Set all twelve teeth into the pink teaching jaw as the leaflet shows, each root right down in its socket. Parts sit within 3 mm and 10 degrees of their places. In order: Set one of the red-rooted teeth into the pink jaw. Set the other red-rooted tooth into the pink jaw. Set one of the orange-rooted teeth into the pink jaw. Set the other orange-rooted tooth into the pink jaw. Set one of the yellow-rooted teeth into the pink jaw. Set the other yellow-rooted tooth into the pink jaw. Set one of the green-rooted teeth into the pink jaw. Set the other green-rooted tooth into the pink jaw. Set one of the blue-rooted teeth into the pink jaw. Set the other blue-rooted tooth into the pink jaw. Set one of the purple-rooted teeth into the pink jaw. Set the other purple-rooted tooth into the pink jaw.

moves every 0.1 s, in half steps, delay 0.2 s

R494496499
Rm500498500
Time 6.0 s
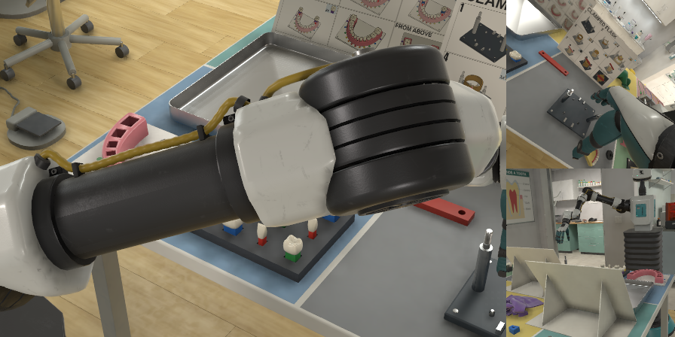C537 R578666436500600500549500587096t515488623i521606624m504606625r487607622l472604602e521575362

Ri498500500m500481499r500489501l500498501
Ri496500500m500456485r500458494l502476507
Ri495500500m502445462r502437467l506446496
Rm502460457r503451448l507440468
Ri498500500m502484470l505463455
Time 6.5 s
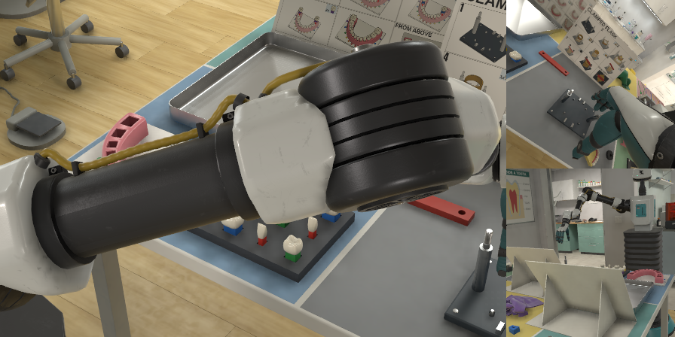C537 R578666436500600500549500587076t515488623i517605624m505552598r489549601l476561605e521575363

Rl501490466
Rm500499494l500500486
Rm500500495r500500495l500501494
Rm500500497 B500503500
B502510502
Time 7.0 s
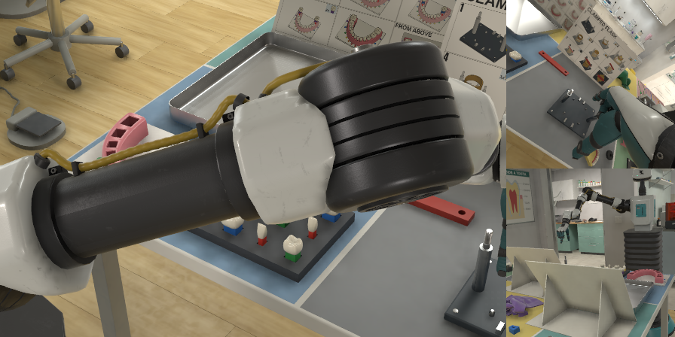C537 R578666436500600500549500587072t515488623i515605624m506543576r490540569l478538562e521575363

B503520504
B505530505
B506540507
B508548509
R488498499 B509555510
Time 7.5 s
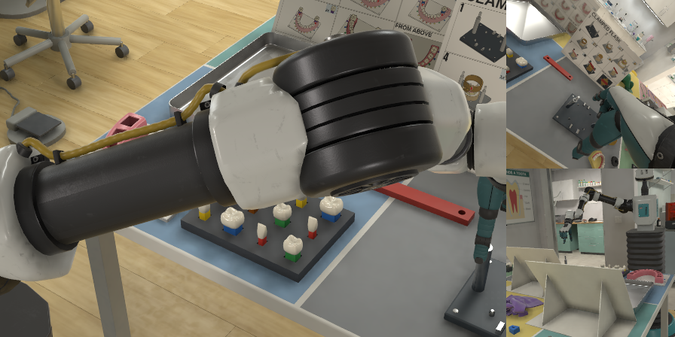C537 R568666446500600500548500588072t515488623i515606624m506544575r490540566l479539560e512574372

B510560511
B510565511
B510568512
B510570512
B511570513
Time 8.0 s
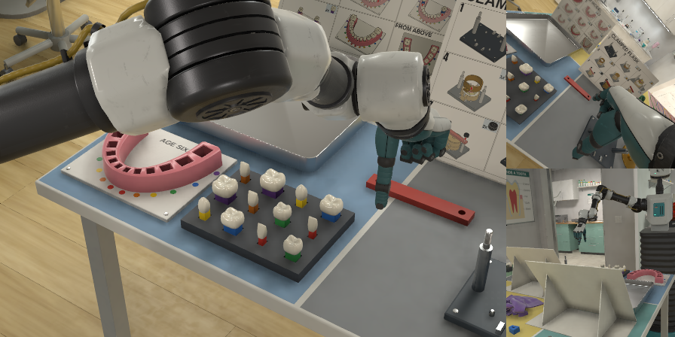C537 R540666472500600500545500589072t515488623i515606624m506544575r490540566l479539560e487575396

B510568512
B510565512
B509559511
B508553509
B507546508
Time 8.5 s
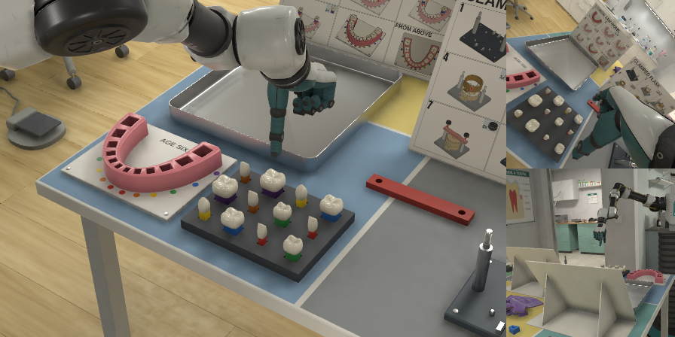C537 R507666500500600500541500591072t515488623i515606624m506544575r490540566l479539560e459575421

R498496496 B506537507
B505527505
B503519503
hold
hold
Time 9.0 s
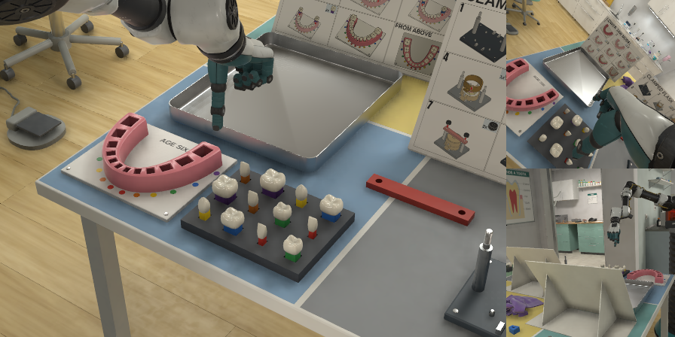C537 R490666514500600500539500592072t515488623i515606624m506544575r490540566l479539560e444575433

hold
hold
hold
hold
hold
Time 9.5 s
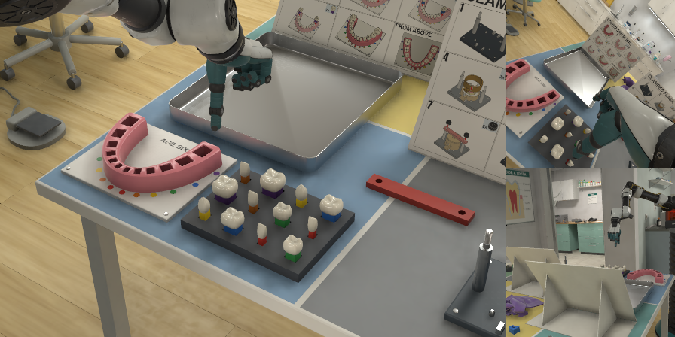C537 R491666513499600500539500592072t515488623i515606624m506544575r490540566l479539560e443575434

hold
hold
hold
hold
R497496492
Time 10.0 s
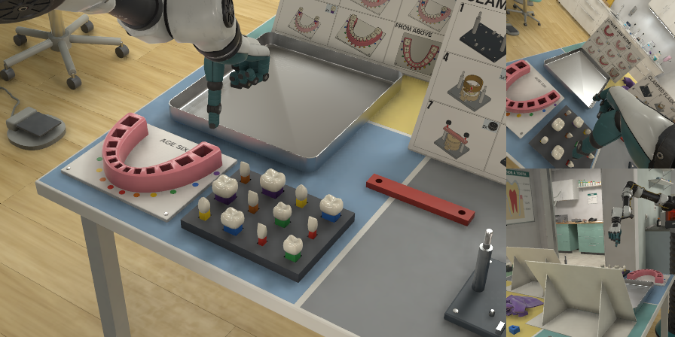C537 R491666514500600500539500592072t515488623i515606624m506544575r490540566l479539560e443575434

R500498484498500498500
R505502472496500498500
R508506465495498495500
R513508457495498495500
R515510453493500493500
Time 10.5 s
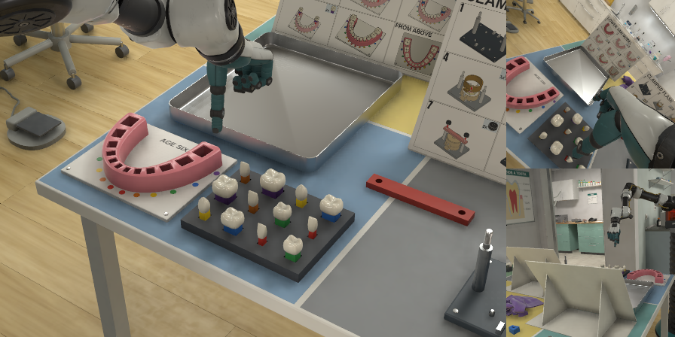C537 R493667509501600498538502592072t515488623i515606624m506544575r490540566l479539560e445578429

R516514450493500493500
R516520450491502491500
R516524450491502489500
R515526453491504489500
R513528459493504487500
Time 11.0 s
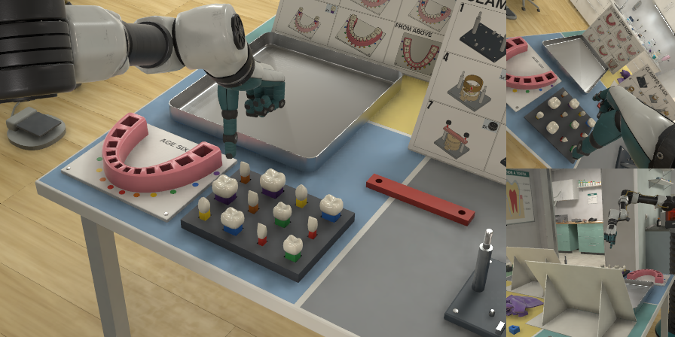C537 R498671498507599492539505592072t515488623i515606624m506544575r490540566l479539560e447592414

R512528467493506487500
R507528473494508485500
R506526481494510485500e485596476
R501526488496510485500e480602484
R499520492496512485500e480590496
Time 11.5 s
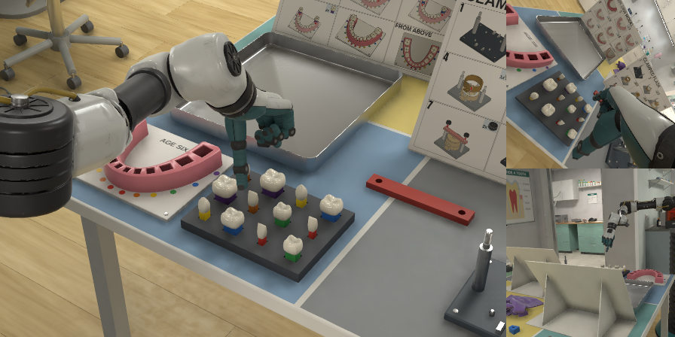C537 R502678490517597486545505589072t515488623i515606624m506544575r490540566l479539560e445616405

R496516498497512488500e480588502
R494512503497512488500
R493510505499510490500
R493506507499510492500
R493502505499508494500
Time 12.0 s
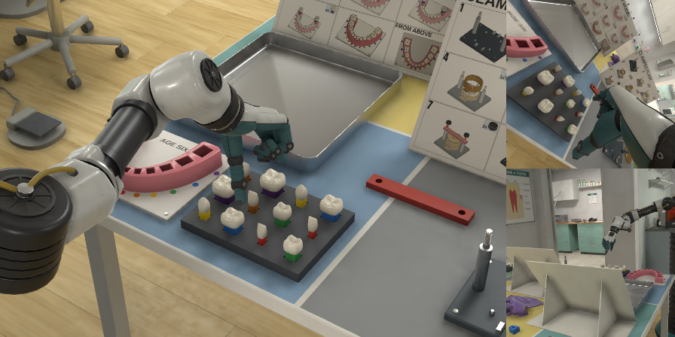C537 R502683489525595482553502585072t515488623i515606624m506544575r490540566l479539560e440635405

R493500505501506494500
R496498504500504496500
hold
hold
hold
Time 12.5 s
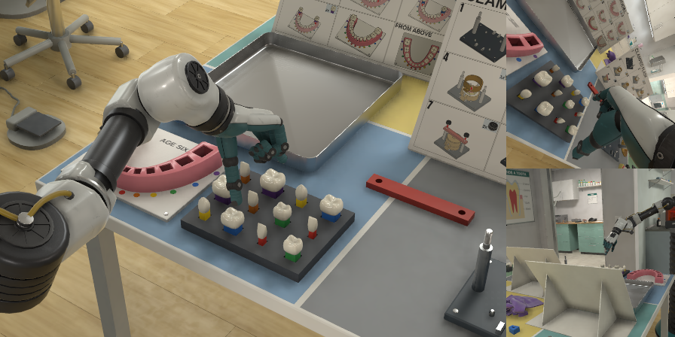C537 R501684490528594481557500582072t515488623i515606624m506544575r490540566l479539560e438642408

hold
hold
R494494501
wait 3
R498516500502500502500t500504501i500496501
R498538500502500504500t500512501i500489501
R500562498503500506500t500512501i500487501
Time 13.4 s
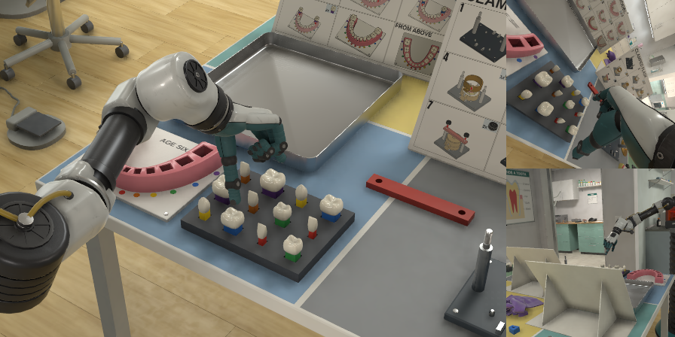C537 R501683490528594481557500582072t515488623i515605624m506544575r490540566l479539560e438642407

R500568500505500507500t500513500i500487500
R500562500t500512500i500487500
R498548500504500502500t500513500i500487500
R498526500t500513500i500487500
Rt500511500i500488500
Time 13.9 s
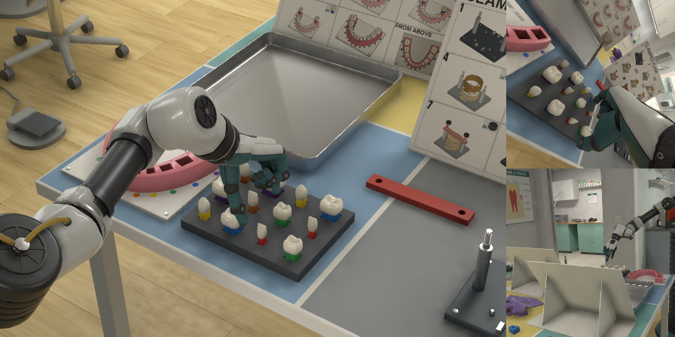C537 R501698490523596483557500582042t515507624i515584625m506544575r490540566l479539560e432653411

R498498500500500500500t500509500i500488500
Rt500509500i500496500
Rt500508500i500496500
Rt500504499i500494499m500500499l500500499
Rt501516495i502479494m500500497r500500498l500500498
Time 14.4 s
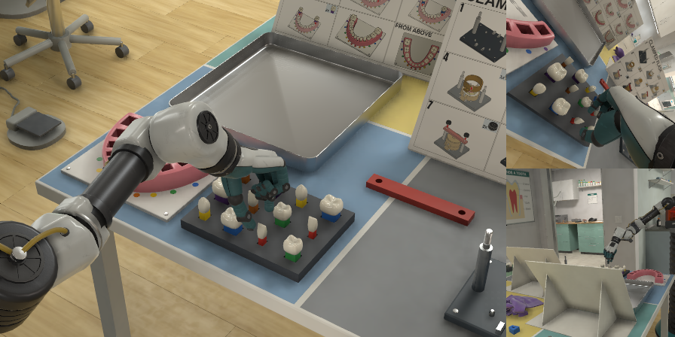C537 R501701490523596484557500582018t515524625i516569625m506544575r490540566l479539560e431654411

R498498500t500507498i500493498m500500499r500500499l500500499
R498510500t500498502i499506502m500500501r500500501l501500501
R496522500t500500501i500503502m500500501r500501500l501500500
R496530500t500495502i499507502m500500501r500500501l500500501
R496528502t499499501i499502501
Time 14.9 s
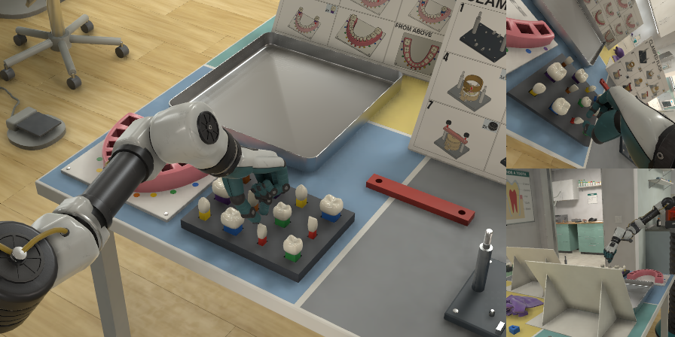C537 R501702490523596484557500582007t515531624i516562624m506544574r490540566l479539559e431656411

R498522500t500503500i500498500m500500499r500500499l500501500
R498514502t500501500i499500500m500500501r500501500l501500500
Rt500501500i500499500m500500501
Rm500500501r500500501
hold
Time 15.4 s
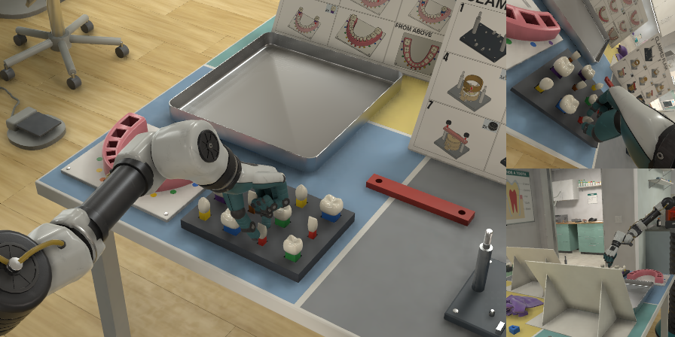C537 R501708490523596484557500582006t515532624i515562625m506544574r490540566l479539559e428659413

Rt500505500i501495500
hold
Rt500505500i500495500
Rt500502499i500498499
Rt501506498i501494498m500500498r500500498l500500499
Rt501510496i502490496m500500497r500500497l500500497
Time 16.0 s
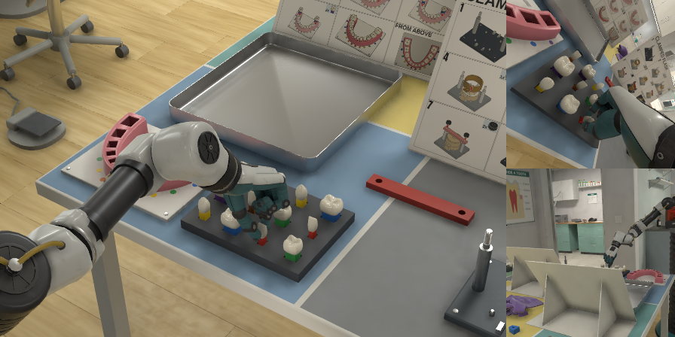C537 R501708490523596484557500582002t515535625i516559626m506544575r490540566l479539560e428659413

R498488500t501512496i502489496m500500497
R498468500m500500497r500500497l501500497
R496442502500498500500m500500497r500500497
R494420503500496500500m500500497l500500498
R474420515500494500500m500500497r499500497l500500498
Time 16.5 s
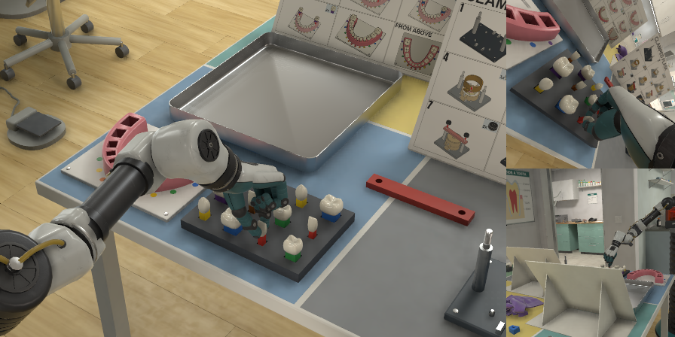C537 R501705490523596484557500582000t515536624i516558625m506544571r491540563l479539556e430656411

R447438536500494500500
R423460554500494502500m500500497r500501497l500501498
R412478562500494502500
R408488564500492500500m500500497r500501498l500501498
R408492566500492500500
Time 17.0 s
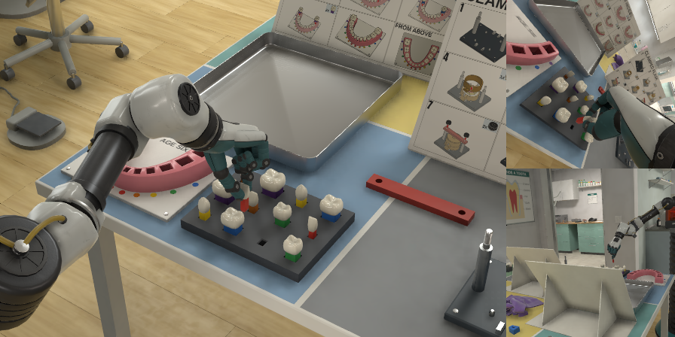C537 R488691499523596486553500585000t515536624i516558625m506544566r490541558l479540553e431656413

R408492566500494500500m500501498r499501499l500501499
R408492566498494500500
R408492564498494500500
R410490564500492500500m500500499r500501499l500501499
R408492564500492500500
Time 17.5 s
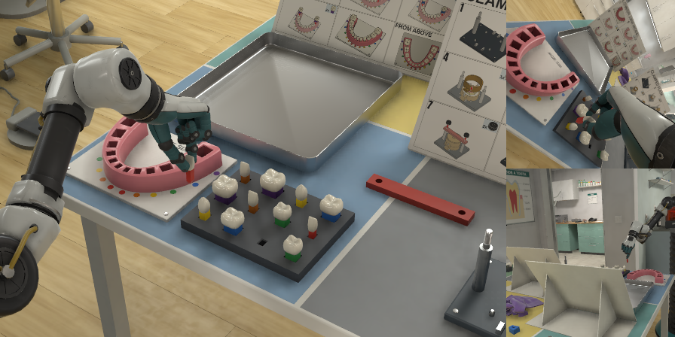C537 R469690513524596487549500587000t515536624i516558625m506545563r490541557l478541551e413675434

R408494564500492500500
R415506559500494500500
R430524546500494500500
R452540531
R476544513
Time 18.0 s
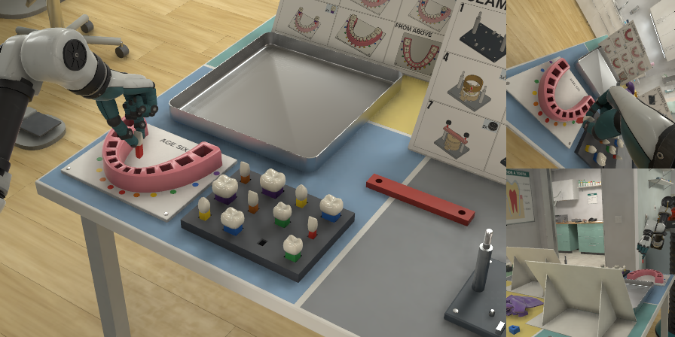C537 R448690528525596488543500590000t515536624i516558625m507545563r490542556l478542551e390683454

R494534503
hold
hold
hold
R496498500
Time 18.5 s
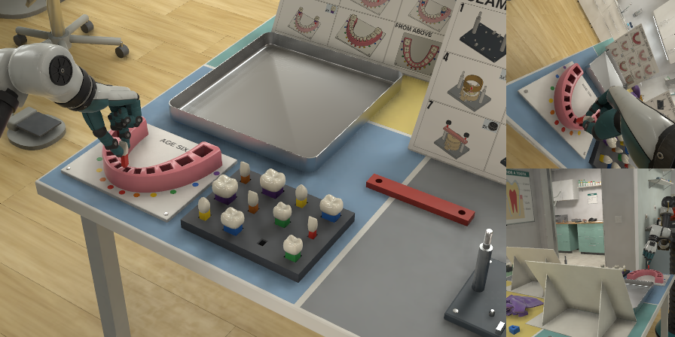C537 R444698530525596488542500591000t515536624i516558625m507545563r490542556l478542551e385685454

R496500500504500496500
R498502498509500495500
R498506498
R498506498
R498510500
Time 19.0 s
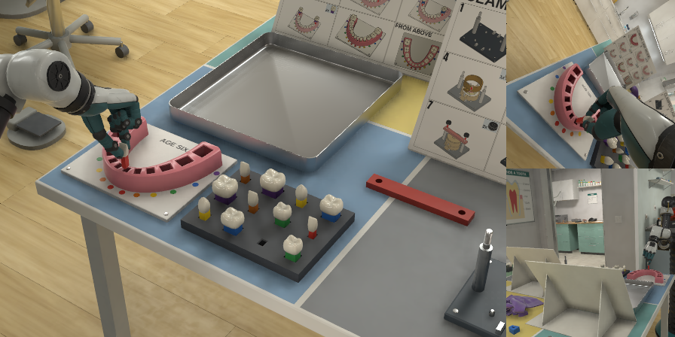C537 R444699530527596492542496591000t515536624i516558625m507545563r490542556l478542551e384685451

R498510500
R498510500
R498508500t502511497r500501500
R498508500
R498508500
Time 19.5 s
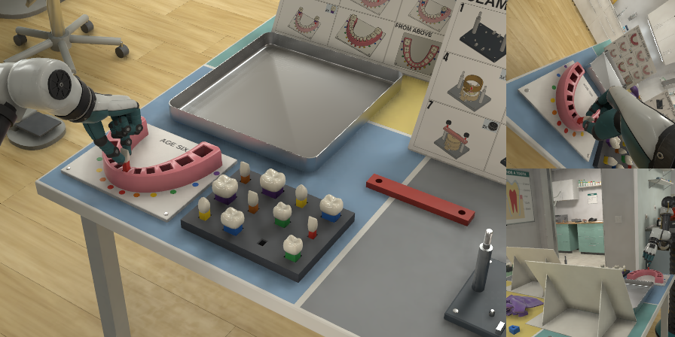C537 R444702530527596492542496591000t515536624i516558625m507545563r490542556l478542551e383686450

R498510500
R498510500
R496510500
R496508500
R498510502
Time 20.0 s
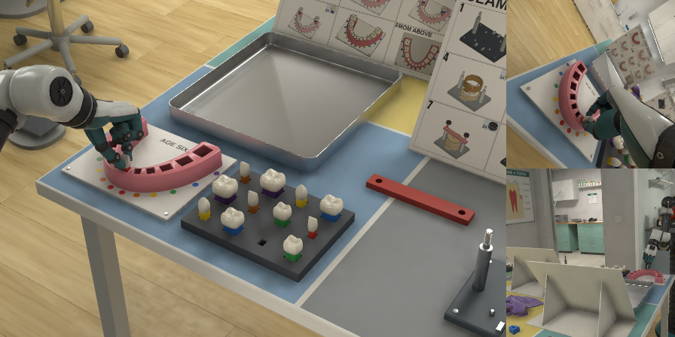C537 R444705530527596492542496591000t515536624i516558625m507545563r490543556l478542551e383686449

R498508500
R498506500
R498496500
hold
hold
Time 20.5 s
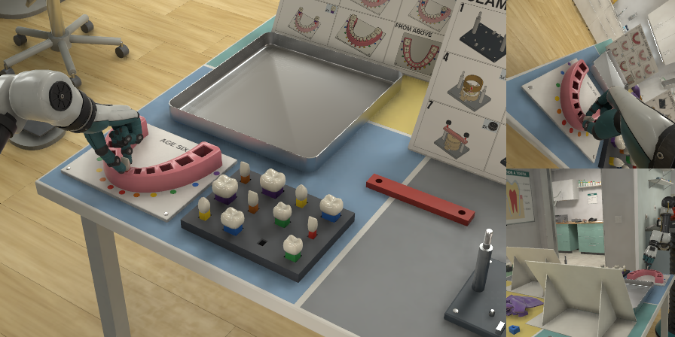C537 R444706530527596492542495591000t515536624i516558625m507545563r490543556l478542551e382686449

hold
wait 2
R498498502t501506498i500494498
Rt500501500i500499500
Rt500498500i500502500
Rt500496500i500504500
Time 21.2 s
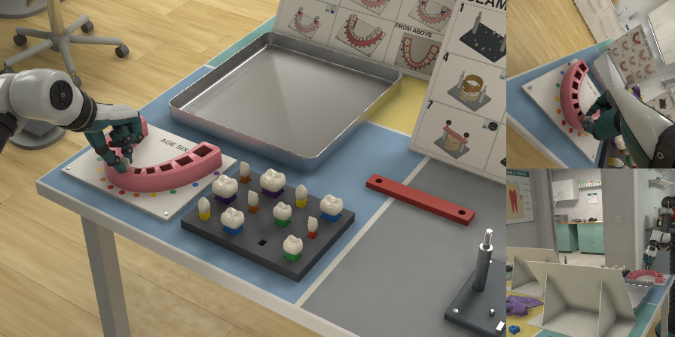C537 R444706530527596492542496591002t515535625i516558625m507545563r490543556l478542551e382686449

hold
Ri500502500
Rm500499504r500498503l500498503
Rt500499500i499501500r500497504l500499503
R498488500t500496500i499504500m500499508r500498506l501498506
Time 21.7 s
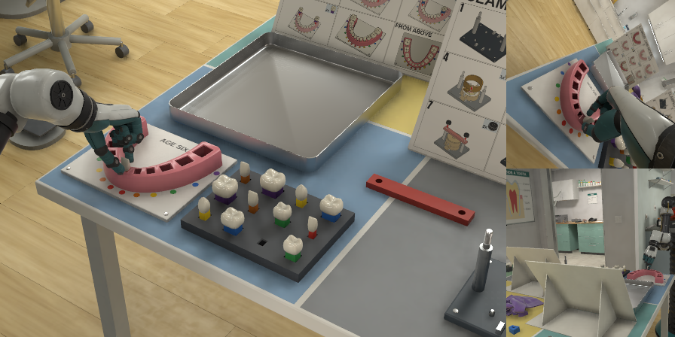C537 R444706530527596492542496591007t515532624i516562625m507545563r490542557l478542551e382686449

R498468500m500500505l501499503
R509450495m500501504
R532442484502502502500m500500502r500500502l500500502
R560450471501504506500m500500502r500500502
R585468458503506508500m500500502r500500502
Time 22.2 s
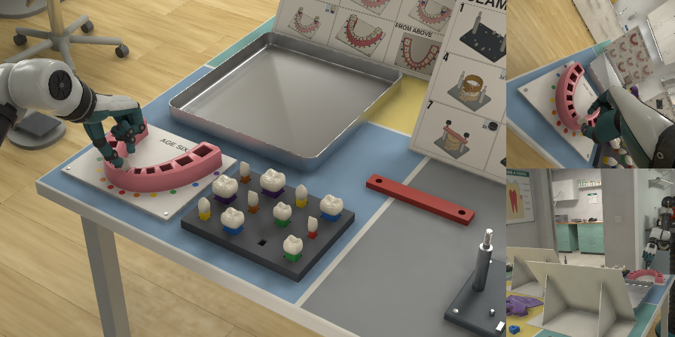C537 R448697529526596492543495590012t515528624i515566625m507544572r490540563l478540557e387685450

R596488451503506508500m499500502r500500502l500500502
R603498448503506508500
R601498449503506508500m500500501
R601498449503508506500
R601498449503508506500
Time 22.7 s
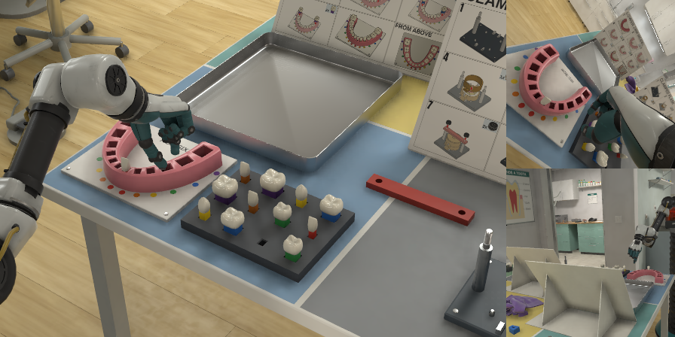C537 R469696518519598493547497588012t515528624i515566625m506543574r490540566l478540559e413675434

R602498451503506506500
R603498449503506506500
R603498449501506506500
R603496449501508506500
R603496449503506506500
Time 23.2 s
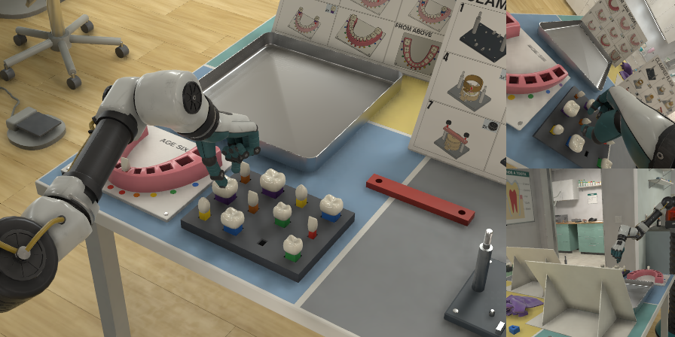C537 R494696506513599494552498585012t515528624i515566625m507544574r490540566l478540559e430660423

R598500451503506506500
R594504455503506506500
R575510464502506504500
R549518476502504502500
R524520487
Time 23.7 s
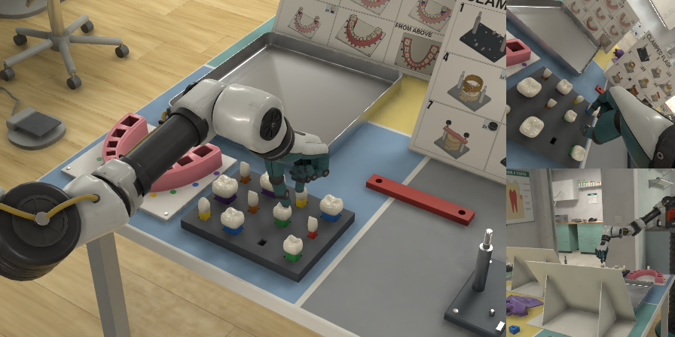C537 R517697495506600496557500582012t515528624i515566625m507544574r490540566l478540559e436651430

R507512493
hold
hold
hold
hold
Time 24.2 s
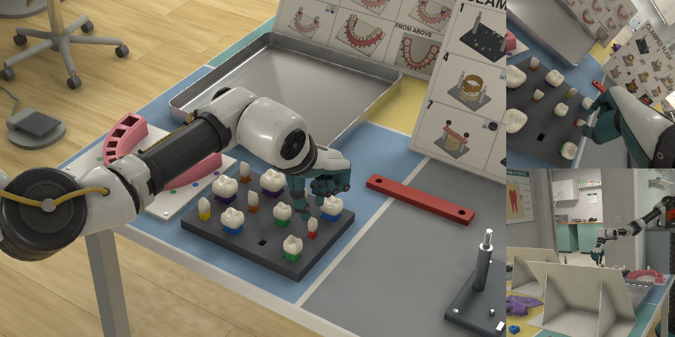C537 R521701493506600496557500582012t515528624i515566625m507544574r490540566l478540559e437651433

hold
hold
R496494498
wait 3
R496508498
R496522498
R496530498
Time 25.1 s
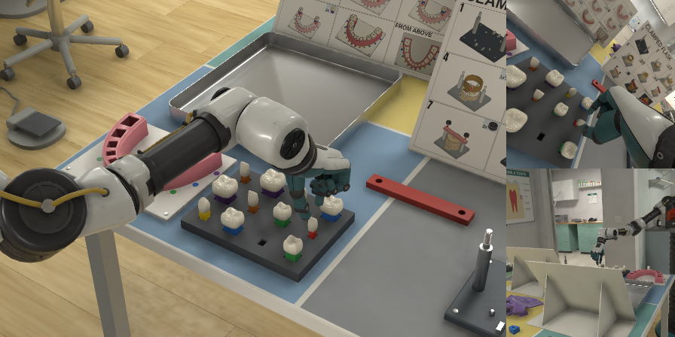C537 R521701493506600496557500582012t515528624i515566625m507544574r490540566l478540559e437651432

R496528500t500504500i500496500
R496520500t500505499i500496499l501500500
R496514500t500503500i500497500
Rt500503499i500497499
Rt500500501i500500501
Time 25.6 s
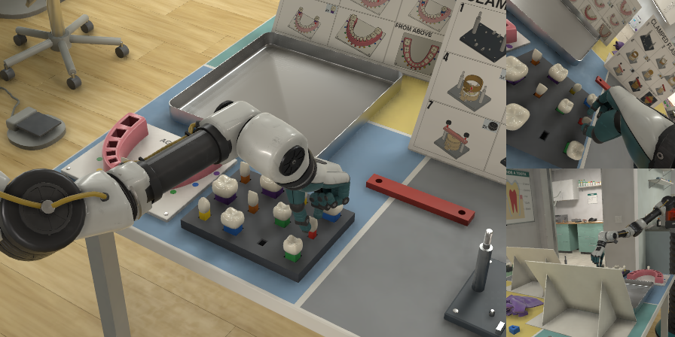C537 R521707493506600496557500582007t515531624i515563625m507544574r490540566l479540559e435653435

Rt500503499i500498499
Rt500502501i500498501
Rt500504500i500496500
hold
Rt500505500i501495500
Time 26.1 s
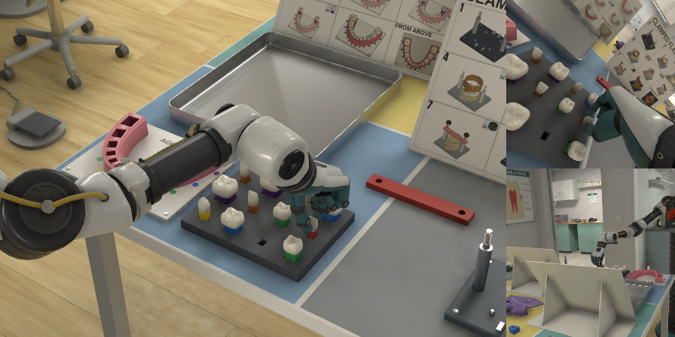C537 R521708493506600496557500582003t515534624i516560625m507544574r490540566l479540559e435653435

Rt500504499i500496499
Rt501508497i502492497m500500498r500500498l500500498
Rt501511496i502489496m500500497r500500497
Rm500500497r500500497l500500497
R496484500t501511496i501489496m500500497r500500497
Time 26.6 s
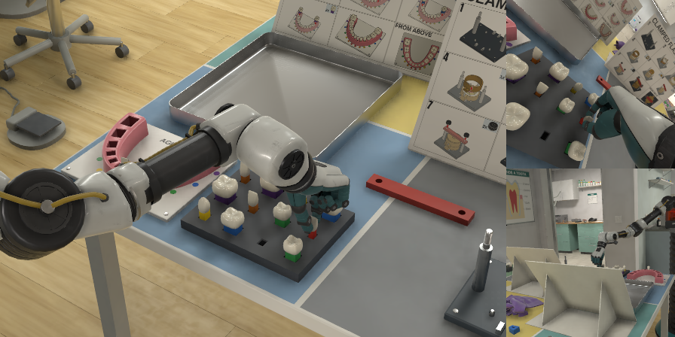C537 R521708493506600496557500582000t515536624i516558625m507544573r490540565l479540558e435653435

R496464500m500500497r500500497l501501498
R494438501500502500500m500500497r500500497l501501498
R485414504500504500500
R462414516500506500500m500500497r500501497l500500498
R430440530
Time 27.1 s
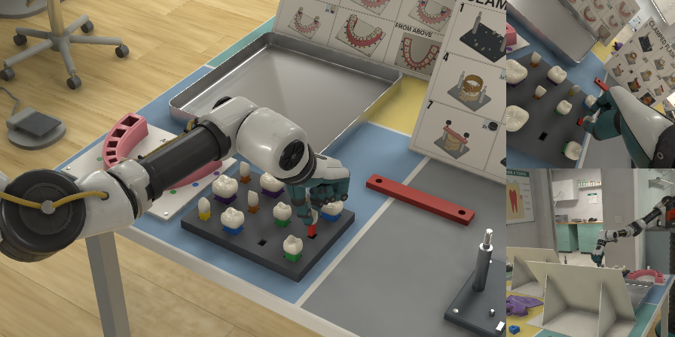C537 R521701494506600496558500582000t515536624i516558625m507544568r490540560l479541555e437651431

R402468545500506502500t501511497m500500497r500501498l500500498
R391486552500506502500
R391490554500506502500m500501497r499501498l500501498
R391494554500506500500
R391492554500506500500
